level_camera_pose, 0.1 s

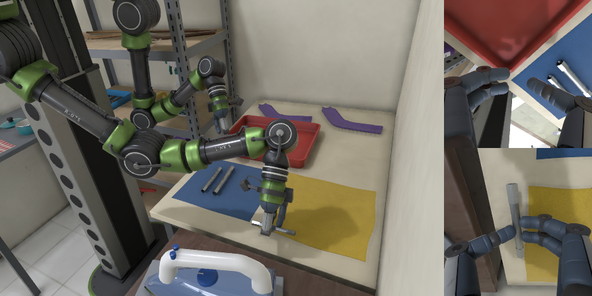R 66 577 525, -1 100 -3, 44 3 90, 5, tips 0 -11 128, 12 11 130, -12 11 130. L -52 524 927, 0 100 0, 21 0 -98, 22, tips 0 20 129, 12 -19 130, -12 -19 131. Base. Camera 592, -6 53 85, 99 11 0
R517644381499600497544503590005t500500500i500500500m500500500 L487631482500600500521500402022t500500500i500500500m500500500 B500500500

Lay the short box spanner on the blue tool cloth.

R517644381499600497544503590000t500503498i500495498m500496498 L487631482500600500521500402023
